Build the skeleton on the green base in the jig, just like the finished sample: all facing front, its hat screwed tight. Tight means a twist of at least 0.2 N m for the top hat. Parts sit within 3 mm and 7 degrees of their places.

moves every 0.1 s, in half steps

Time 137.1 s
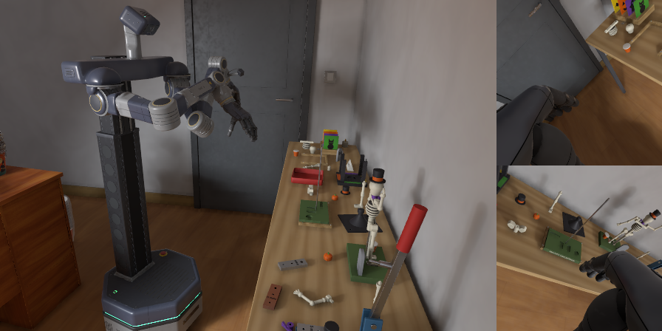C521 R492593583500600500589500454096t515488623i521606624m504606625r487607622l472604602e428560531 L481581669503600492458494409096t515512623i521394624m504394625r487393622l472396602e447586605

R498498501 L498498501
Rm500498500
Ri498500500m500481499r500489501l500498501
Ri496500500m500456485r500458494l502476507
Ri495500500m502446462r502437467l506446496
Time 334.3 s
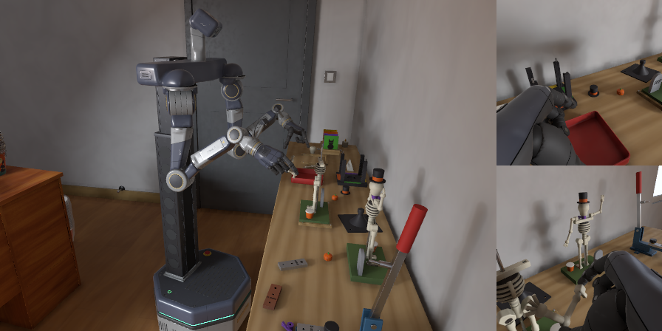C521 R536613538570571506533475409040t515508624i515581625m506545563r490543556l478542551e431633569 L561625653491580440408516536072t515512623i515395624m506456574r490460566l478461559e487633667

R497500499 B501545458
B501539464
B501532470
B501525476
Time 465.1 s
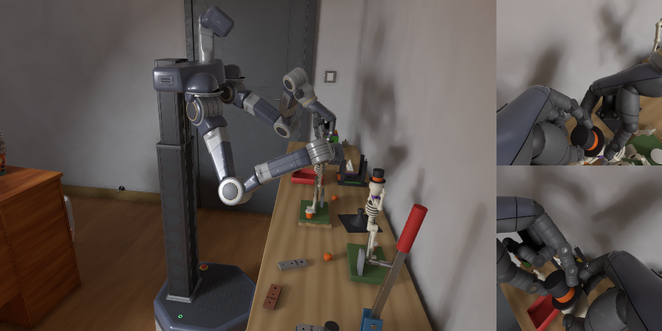C521 R566598547478541588597500525030t515523624i524569625m506567625r490543556l478542551e487618506 L566586548500600498404501526005t500467625i529440626m507455570r490459562l479460556e540588613

Lt496501499i504498499
Lt499503499i500496499
Lt506507500i494493500
Lt513509500i488492500
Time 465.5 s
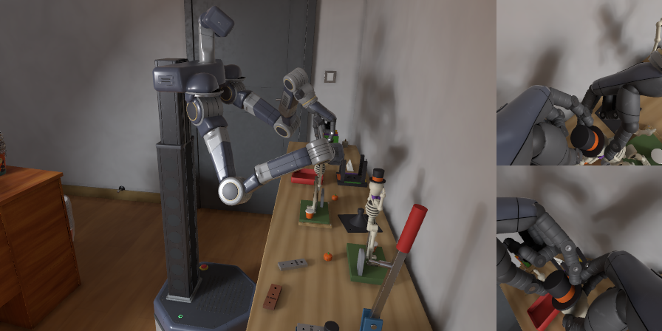C521 R566598547478541588597500525030t515523624i524569625m506567625r490543556l478542551e487618506 L566586548500600498404501526010t499470624i529436626m507455570r490459562l479460556e540588613

Lt515507500i486494500
Lt511501500i490499500
Lt506493499i496507499
Lt502486498i500514498
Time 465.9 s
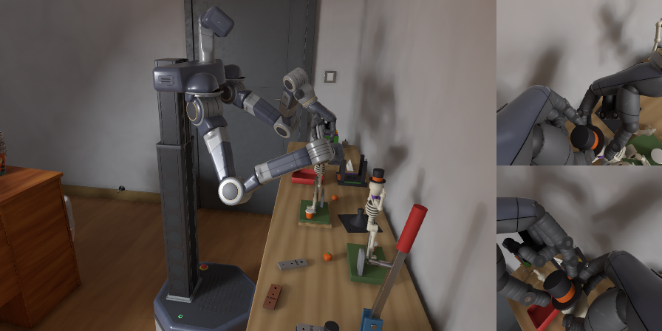C521 R566598547478541588597500525030t515523624i524569625m506567625r490543556l478542551e487618506 L566586548500600498404501527015t514474624i516432626m507455570r490459562l479460556e540588613

Lt501485497i501515497
Lt498486497i502514497
Li503514496
Lt497485497i504514496
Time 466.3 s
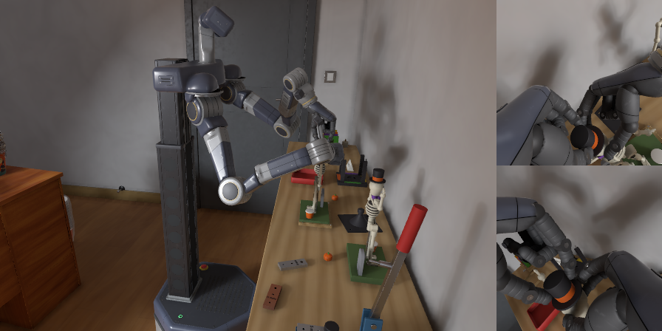C521 R566598547478541588597500525030t515523624i524569625m506567625r490543556l478542551e487618506 L566586548500600497404501527013t513473624i516435626m507455570r490459562l479460556e540588613

Lt497484497i505515496
Lt496483497i504515496
Lt497482497i503516496
Lt499482497i502516496
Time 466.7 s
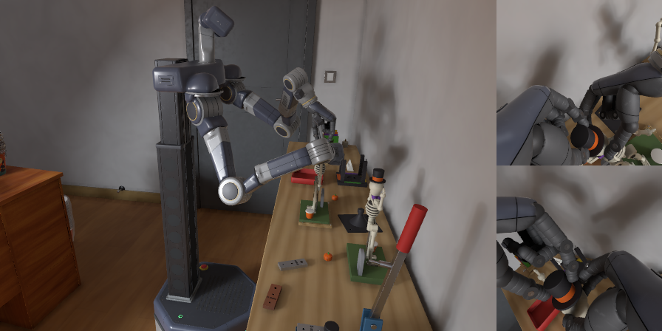C521 R566598547478541588597500525030t515523624i524569625m506567625r490543556l478542551e487618506 L566586548500600497404501526010t506471625i523436626m507455570r490459562l479460556e540588613

Li500516495
Lt503483497i498516495
Lt496498499i503501499
Lt494501500i504499500
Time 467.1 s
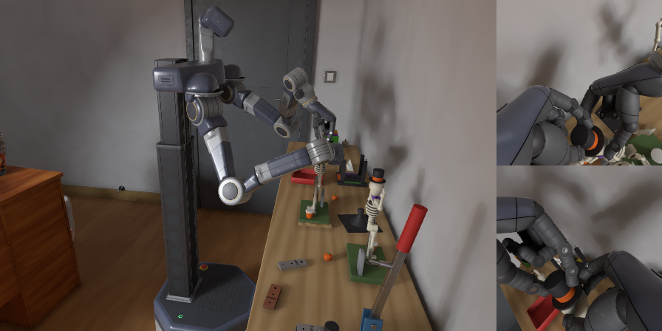C521 R566598547478541588597500525030t515523624i524569625m506567625r490543556l478542551e487618506 L566586548500600498404500526005t501467625i529440626m507455570r490459562l479460556e540588613

Lt496502500i503497500
Lt502505500i497494500
Lt510507500i490492500
Lt515508500i486493500
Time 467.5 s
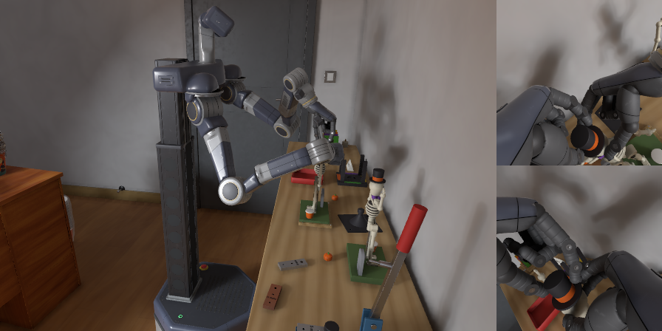C521 R566598547478541588597500525030t515523624i524569625m506567625r490543556l478542551e487618506 L566586548500600498404501526012t502472625i527434626m507455570r490459562l479460556e540588613

Lt513504499i488497500
Lt508497499i494504499
Lt503489498i498511498
Lt502485497i501515497
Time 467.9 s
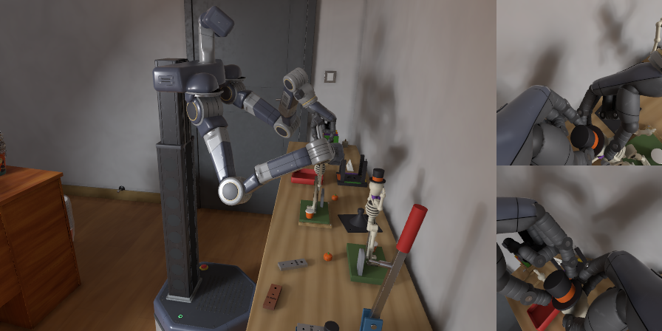C521 R566598547478541588597500525030t515523624i524569625m506567625r490543556l478542551e487618506 L566586548500600498404501527014t514473624i516434625m507455570r490459562l479460556e540588613

Lt498486497i502514497
Lt498486497
Lt497486496i503514496
Ri497480493m500485493 Lt497485497i504514496
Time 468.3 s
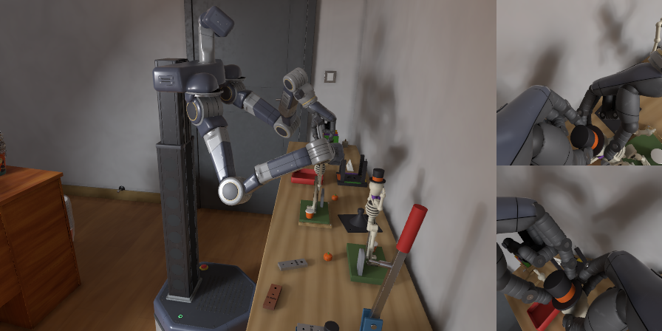C521 R566598547478541588597500525030t515523624i524569625m506567625r490543556l478542551e487618506 L566586548500600497404501526012t512472624i517434626m507455570r490459562l479460556e540588613

Lt496484497i505515496
Lt496483497i504516496
Lt498482497i503516496
Lt499482497i501516496
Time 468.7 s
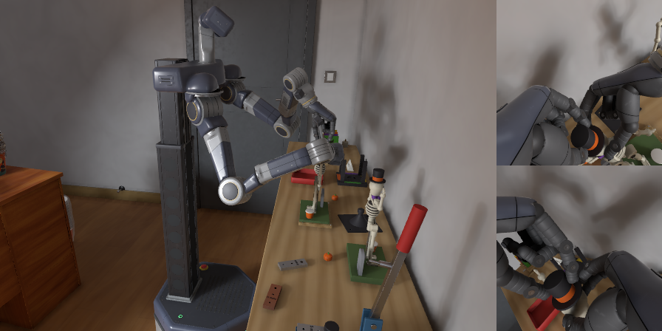C521 R566598547478541588597500525030t515523624i525569625m506567625r490543556l478542551e487618506 L566586548500600498404501526008t505470625i526437626m507455570r490459562l479460556e540588613

Lt501482497i499516495
Lt495496499i503503499
Lt494499499i504500499
Lt495501500i504498500
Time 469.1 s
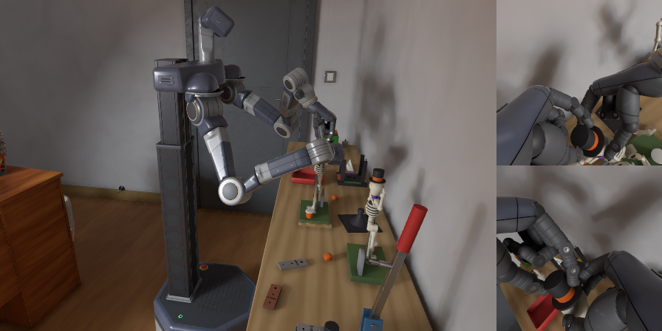C521 R566598547478541588597500525030t515523624i525568625m506566625r490543556l478542551e487618506 L566586548500600498404501526005t498468624i531439625m507455570r490459562l479460556e540588613

Lt500504500i500496500
Lt507507500i493493500
Lt514508500i487492500
Lt515506500i486494500
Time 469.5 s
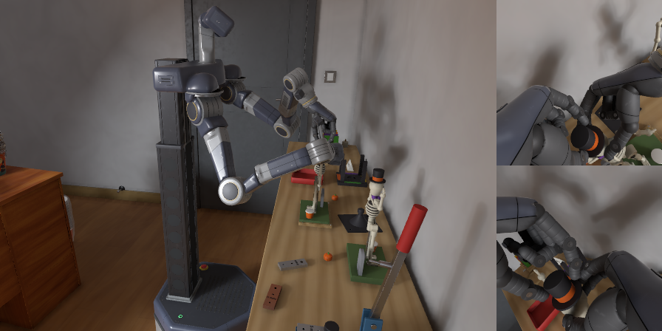C521 R566598547478541588597500525030t515523624i525568625m506566625r490543556l478542551e487618506 L566586548500600498404501527017t508475625i521431626m507455570r490459562l479460556e540588613

Lt510500499i491501500
Lt505492498i497509499
Lt502486497i501515497
Lt499485497i502515497
Lt498486497
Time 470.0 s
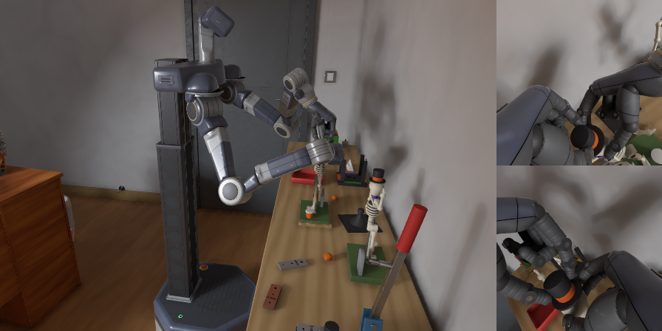C521 R566598547478541588597500525030t515523624i525568625m506567625r490543556l478542551e487618506 L566586548500600497404501527013t514473624i516434626m507455570r490459562l479460556e540588613

Lt498486497i503514496
Lt497485497
Li504515496
Lt496484497i504515496
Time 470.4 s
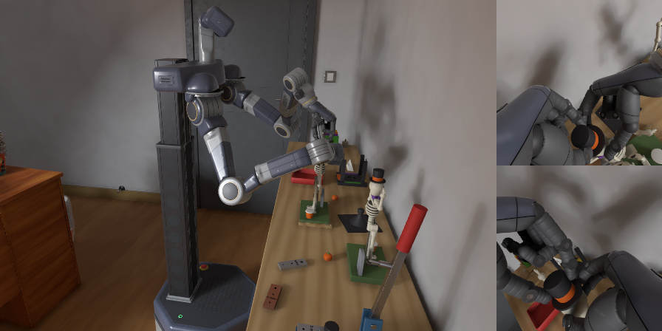C521 R566598547478541588597500525030t515523624i524568625m506566625r490543556l478542551e487618506 L566586548500600498404501526012t512472625i520435626m507455570r490459562l479460556e540588613

Lt496483497i504516496
Lt497482496
Lt498482496i500516495
Lt502486498i499513496
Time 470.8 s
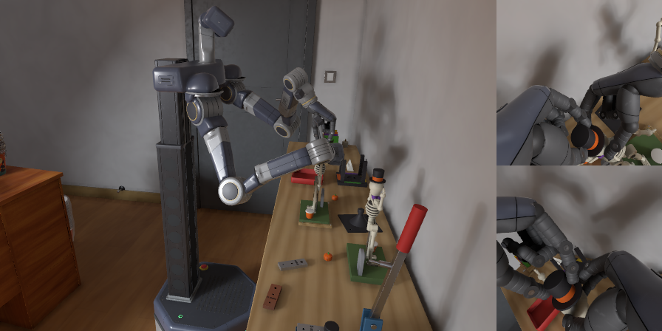C521 R566598547478541588597500525030t516523624i525568625m506566625r490543556l478542551e487618506 L566586548500600498404500526008t505470625i526438626m507455570r490459562l479460556e540588613

Lt500490499i500509498
Lt495497499i502501499
Lt493501499i504498500
Lt497503499i501496500
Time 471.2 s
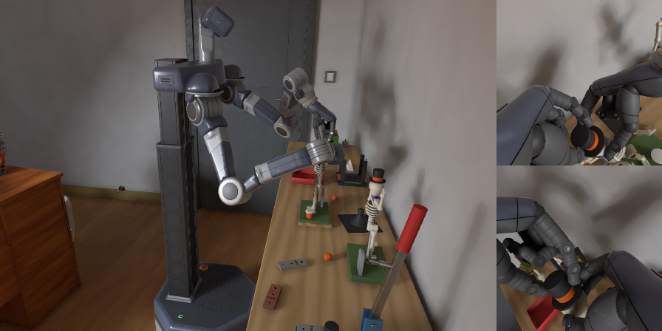C521 R566598547478541588597500525030t515523624i525568625m506566625r490543556l478542551e487618506 L566586548500600498404501526008t499470624i530437626m507455570r490459562l479460556e540588613

Lt504506500i495494500
Lt511506500i489494500
Lt513505500i487495500
Rt505535487m499486494 Lt498499500i501501500
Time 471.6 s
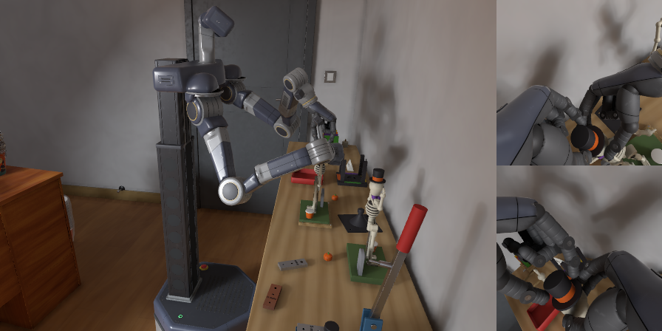C521 R566598547478541588597500525030t515523624i525568625m506566625r490543556l478542551e487618506 L566586548500600498404501527018t511476625i518430626m507455570r490459562l479460556e540588613

Lt502501500i498499499m500501503r500500502l500500501
Lt505501500i496499499m500501504r500502503l500500502
Lt507499500m500501504r500501504l500501503
Lt504493500i497503500
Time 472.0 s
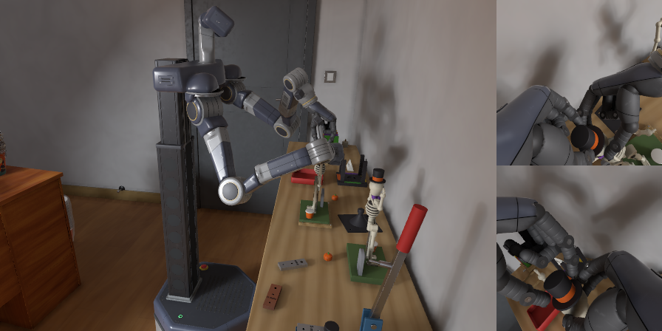C521 R566598547478541588597500525030t515523624i524568625m505566625r490543556l478542551e487618506 L566586548500600498404501527017t514475625i515429625m507457574r490460566l478461559e540588613

L497500503
Lt501499500i500505500
Li500503500
Lt502482495i502515496m500500498r500500498l501500499
Lt504467487i505528489m500500497r500500497l501500497
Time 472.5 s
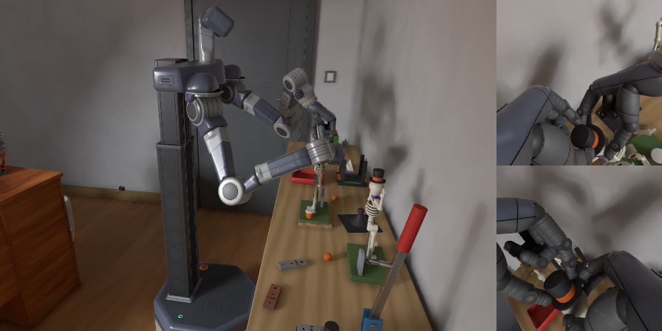C521 R566598547478541588597500525030t515523624i524568625m505566625r490543556l478542551e487618506 L566586548500600498404501527012t515473625i515434625m507457574r490460566l478461559e540588613

Lt505458480i507536482m500500497r500500497
Lt504460481i505536482m500500497r500500497l501500497
Lm500500497r500500497
Lm500500497r500500497l501499498
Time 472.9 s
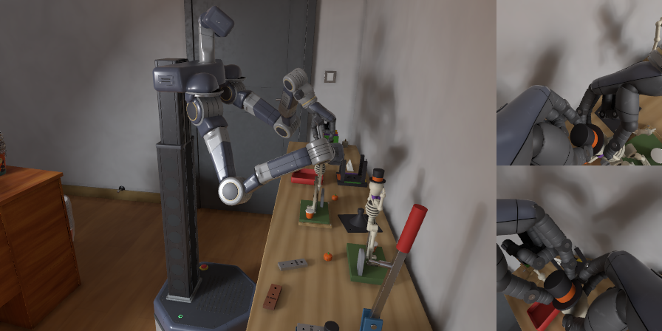C521 R566598547478541588597500525030t515523624i524568625m505566625r490543556l478542551e487618506 L566587548500600498404501527010t514470624i515434625m507457570r490460562l479461555e540588613

Lt506461481m500500497r500500497l500500498
hold
Lm500500497r500499497l500500498
hold
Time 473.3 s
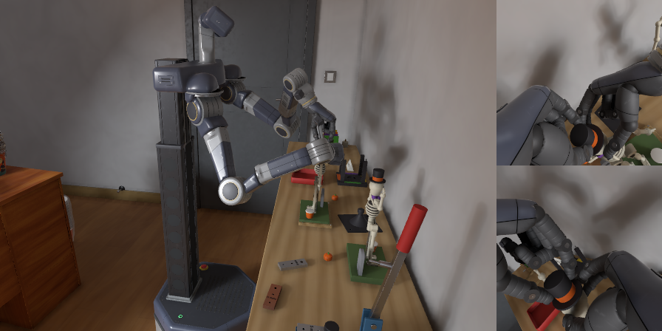C521 R566598547478541588597500525030t515523624i524569625m505567625r490543556l478542551e487618506 L566587548500600497404501527010t514470624i515434625m507457566r490460558l479460553e540588613

hold
R498498501500496500500 L499496503499512498500m500499498r500499499l500499499
R499498503500492500500 L499496503499530498500
R499496503500492500500 L499496503500542500500
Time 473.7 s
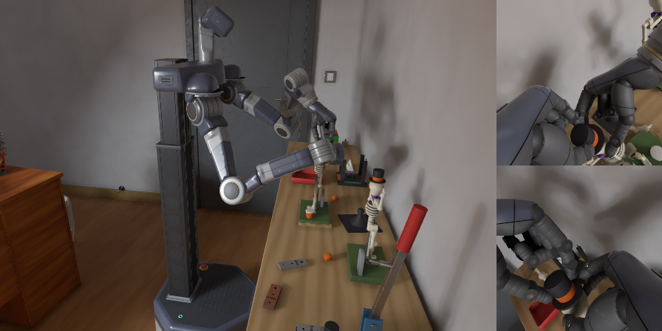C521 R566598546475541588596499528030t516523624i524568625m505566625r490543556l478542551e488617506 L566586548500600498409501541010t517470624i515434625m507456563r490459557l478459551e541589615

L499496503500546500500m500499499r499499499l500499499
L498496501500534500500
hold
L496496502497504499500
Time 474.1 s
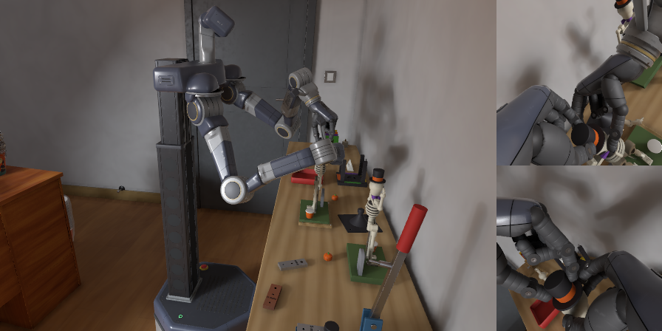C521 R566597546474541587596499529030t515523624i524568625m505566625r490543556l478542551e489617505 L566586548499600498418500557011t519470624i515434625m507455563r490458556l478458551e542590619

Lt500461481r500499500
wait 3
R496498506
hold
Lt499461481i507537481
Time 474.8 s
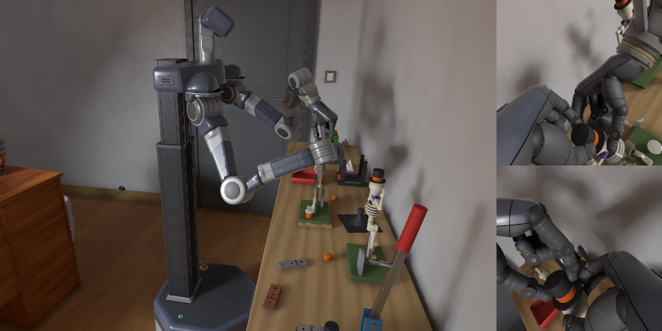C521 R566598547474541588596499529030t515523624i524568625m505566625r490543556l478542551e489617506 L566586548499600497418501558011t518470624i515434625m507455563r490457556l478458551e542591619

hold
hold
L498496501500520500500
L497496499500540500500
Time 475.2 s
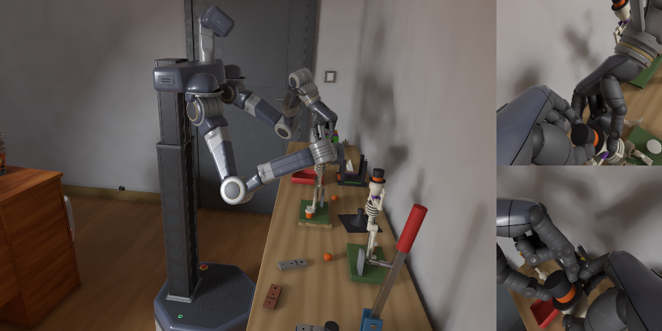C521 R566598547474541588596499529030t515523624i524568625m505566624r490543556l478542551e489617506 L566586548499600498422501562011t517470624i515434625m507455563r490457556l478458551e542591620

L498496501500548500500
Rt504535487i496480493m501487495 L498496501500544500500
L496496502498528501500
L496496502
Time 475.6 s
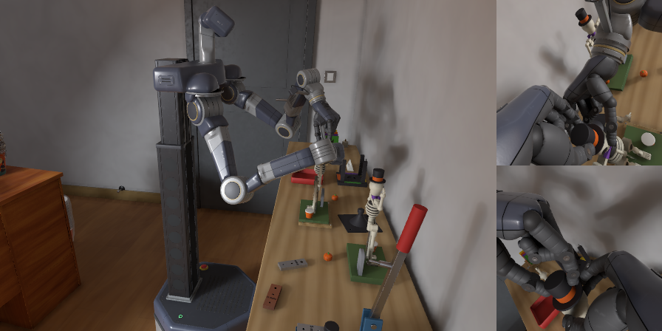C521 R566598547474541588596499529030t515522624i522568625m507566624r490543556l478542551e489617506 L566586548498600499443500582011t517470624i515434625m507455563r490457556l478458551e543591622

Lt499462481
hold
L496496502499504498500
L496496502499520498500
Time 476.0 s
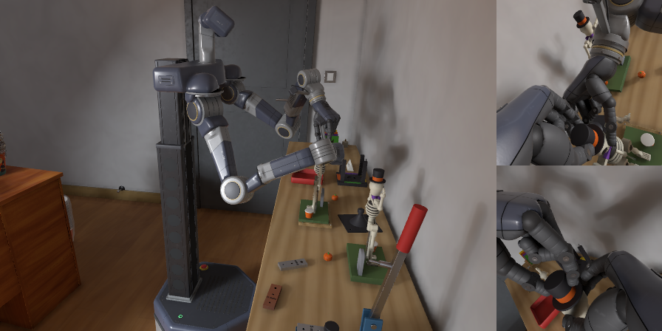C521 R566598547474541588596499529030t515522624i522568625m507566624r490543556l478542551e489617506 L566586548498600498444500583011t516471624i515434625m507455563r490457556l478458551e543592623

Rt503536487i499481494m499487496 L496496502500538500500e508494512
L498496501500544500500
L498496501497542499500
L496496502498528501500
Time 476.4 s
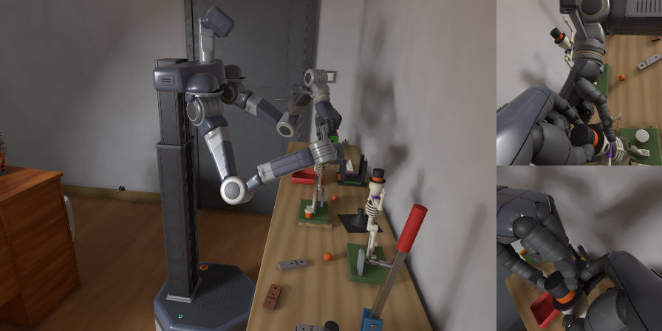C521 R566597547474541588596500529030t515523624i523568625m506566625r490543556l478542551e489617506 L566586548498600499470501596011t516471624i515434625m507455563r490457556l478458551e544590624

L496496502
hold
hold
L496496502499520498500
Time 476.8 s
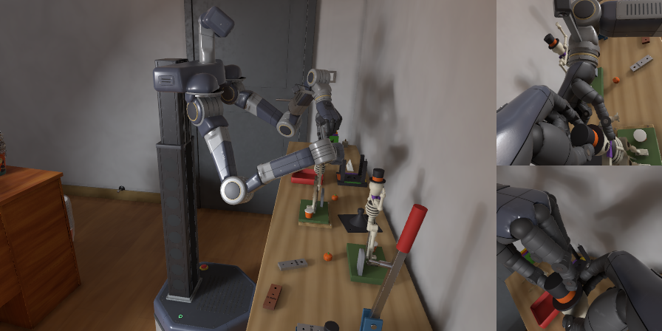C521 R566597547474541588596499529030t515523624i523568625m506566625r490543556l478542551e489617506 L566586548498600499475500597011t516471624i515434625m507455563r490457556l478458551e544590624

L496496502499540498500
L496494502500546500500
L496494502500544500500
L496494502498528501500
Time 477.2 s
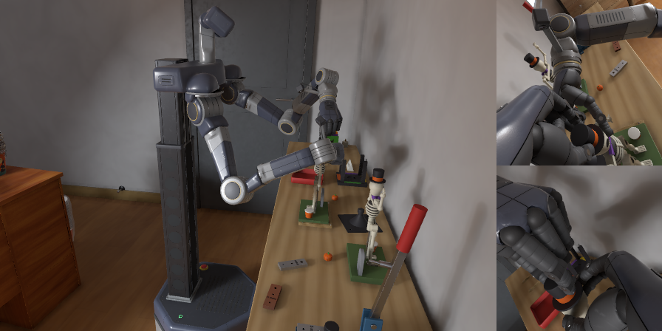C521 R566597547474541588596500529030t515522624i523568625m506566625r490543556l478542551e489617506 L566586548498600500505500600011t516471624i515434625m507455563r490457556l478458551e545587623

hold
Lt499462482
hold
L496496502499504498500
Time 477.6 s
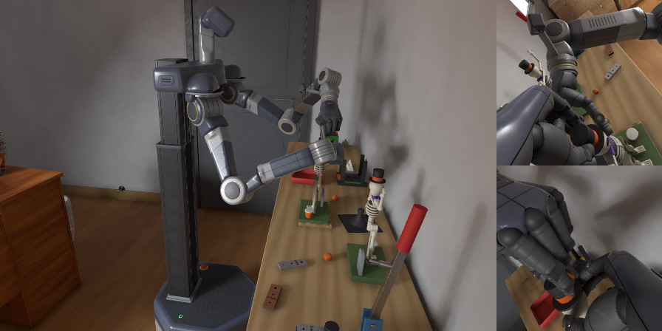C521 R566597547474541588596499529030t515522624i523568625m506566625r490543556l478542551e488617506 L566586548497600499510501600011t516471624i515434625m507455563r490457556l478458551e545587623

L497496503499520498500
L495494504502536499500
L496494502500544500500
L496494502500544500500
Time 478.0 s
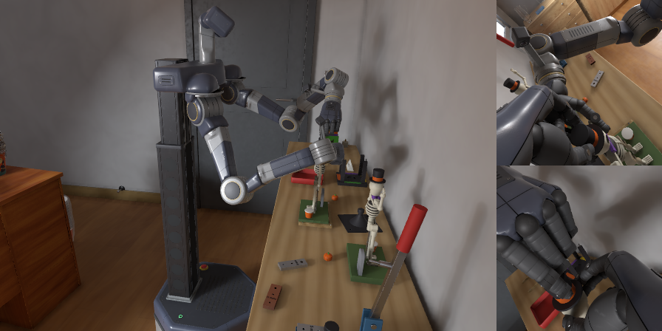C521 R566598547474541588596499529030t515522624i523568625m506566625r490543556l478542551e488617506 L566586548498600500535501594011t516471624i515434625m507455563r490457556l478458551e546583621

L495494503500528500500
L495494504
hold
hold
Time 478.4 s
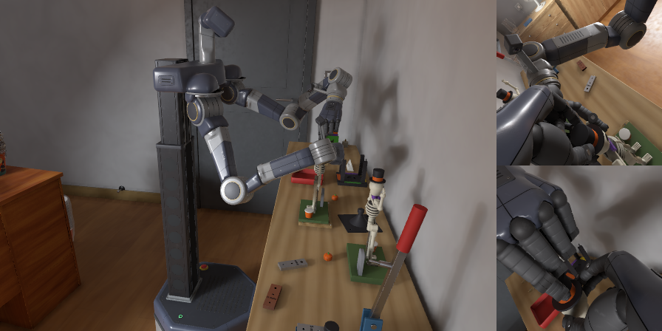C521 R566597547474541588596499529030t515522624i523568625m506566625r490543556l478542551e488617506 L566586548498600501542500591011t516471624i515434625m507455563r490457556l478458551e546581620

L496496502500526500500t498461482
L496496502500546500500
L496494502500534500500
Rt502536486
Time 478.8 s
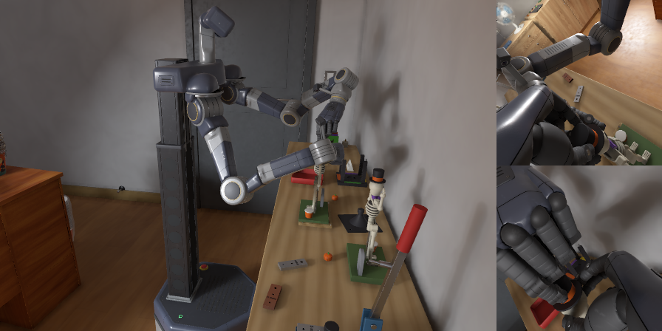C521 R566598547474541588596499529030t515522624i523568625m506566625r490543556l478542551e488617506 L566586547498600501561500579011t516471624i515434625m507455563r490457556l478458551e546576617

hold
hold
L495494504497524499500
L495494504498544501500
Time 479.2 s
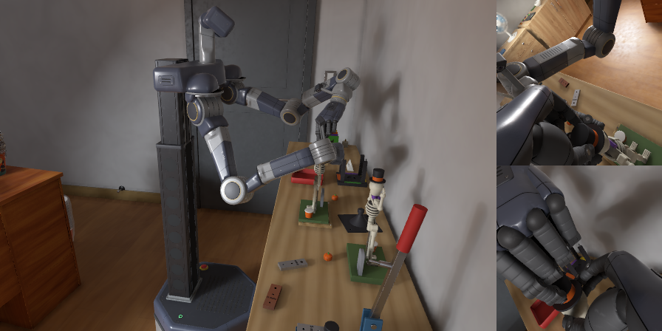C521 R566597547474541588596500529030t515522624i523568625m506566625r490543556l478542551e488617506 L566586548498600501569501572011t516471624i515434625m507455563r490457556l478458551e546574615

L496494502500534500500
hold
hold
Lt496461481i507538480
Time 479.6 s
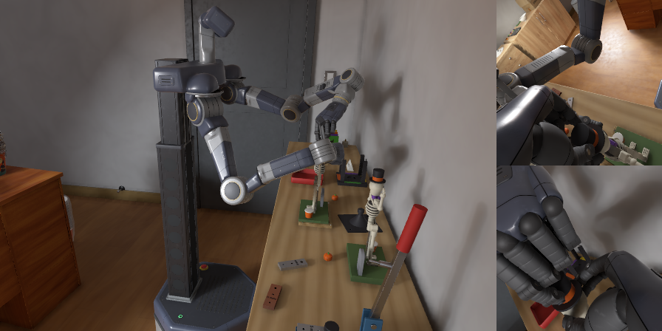C521 R566597547474541588596499529030t515522624i523568625m506566625r490543556l478542551e488617506 L566586548498600501576501565011t516471624i515434625m507455563r490457556l478458551e546570613

L496494506
hold
Lt498472489i505528488
L495494504t498491498i501509498
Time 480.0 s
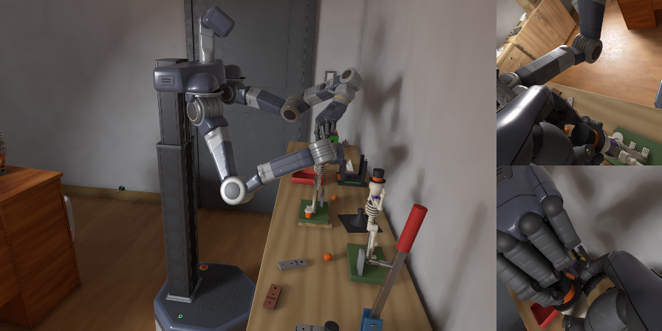C521 R566598547474541588596500529030t515522624i523568625m506566625r490543556l478542551e488617506 L566586548498600501576501565012t516471624i518434625m507455563r490457556l478458551e546570613

Lt500501500i499499500
L496496506t500502500i498498500
Lt500502500i499497500
Lt500504499i500496499m500500501
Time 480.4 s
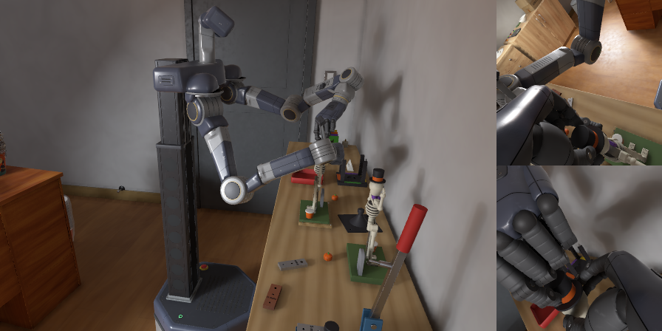C521 R566598547474541587596500529030t514523624i523569625m506566625r490543556l478542551e489617506 L566586548498600501576501565017t516474625i515431625m507455563r490457556l478458551e546570613

Lt499507500i500493500m500501505r500502504l500501501
Li500496500m500501506r500501504l501502505
Lt499503500i500499500m500500506r500500505l500501504
L495500504i500501500m499500506r500501505l501501506
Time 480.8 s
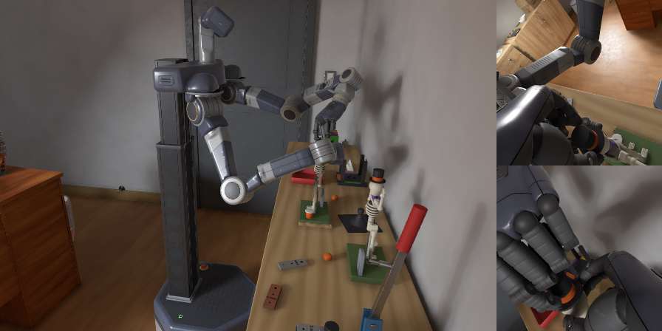C521 R566598547474541587596500529030t514523624i523569625m506566625r490543556l478542551e489617506 L566586548498600501576501565024t515480625i515426625m507456570r490458561l478460555e546570613

Lt500499500m499501505r500501505
Lr500501503l501501504
Lm500500502r500500502
hold
hold
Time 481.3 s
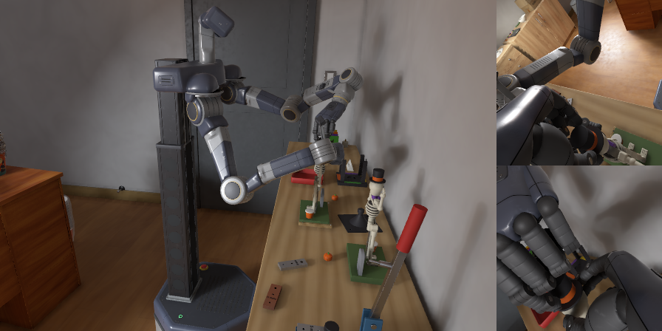C521 R566598547474541587596500529030t514523624i523569625m506566625r490543556l478542551e489617506 L565586548498600501576501565023t515480625i515426625m506456574r490460566l479461560e546570613

L497500503502476499500
L497500503502436499500
L498498505502412499500e504564553
L498498505500406500500
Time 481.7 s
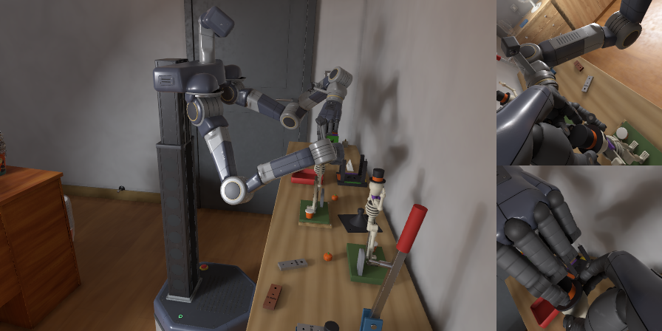C521 R566598547474541587596500529030t514523624i523569625m506566625r490543556l478542551e489617506 L566586549498600502536499593023t515479625i515426625m506456574r490459566l479461560e547580620

L496498502500406500500
L496498502502406499500
L496498502502406499500
L496498502502406499500
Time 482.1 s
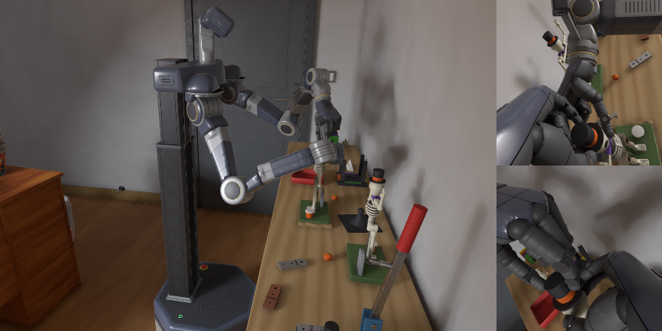C521 R566598547474541587596500529030t514523624i523569625m506566625r490543556l478542551e489617506 L565586549498600501466498594023t515479625i515426625m506456574r490459566l479461560e545589625

L496498502502406499500
L498498501502406499500
L498500501502406499500
L498498501502406499500
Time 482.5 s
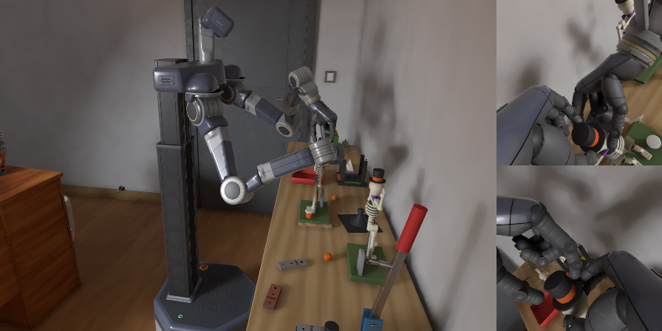C521 R566598547474541587596500529030t514523624i523569625m506566625r490543556l478542551e489617506 L565586549498600501412498548023t515479625i515426625m506456574r490459566l479461560e543588619

L498498501502430499500
L496498502502470499500
hold
L500498504500500500500
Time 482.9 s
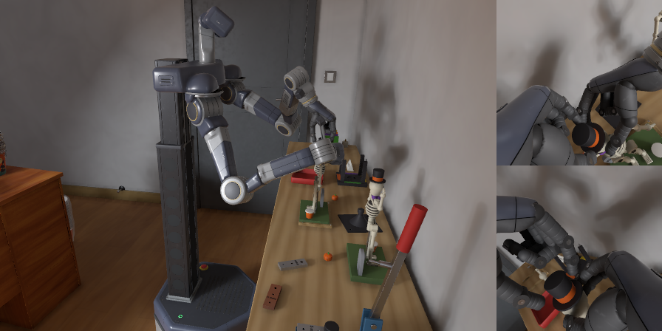C521 R566598547474541587596500529030t514523624i523569625m506566625r490543556l478542551e489617506 L565586548498600501404498527023t515479625i515426625m506456574r490459566l479461560e541586613

Lt500499500
L500500500t500495500i500505500
L501502497t500495500
L501502497502500499500t500495500i500505500
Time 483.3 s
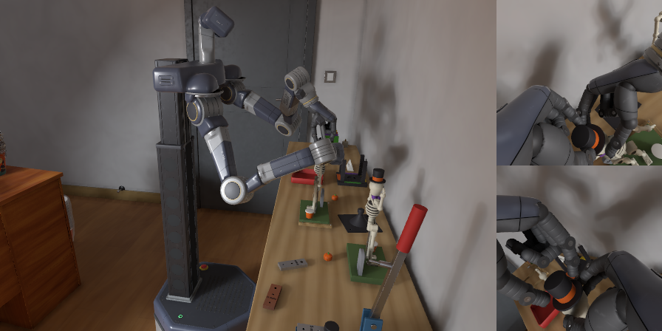C521 R566598547474541587596500529030t514523624i523569625m506566625r490543556l478542551e489617506 L566586548498600501404498527017t515475625i515430625m506456574r490459566l479461560e541586613

Lt500495500i500505500
Lt500500499i500505500
Li500505500
Lt500496499i500502499
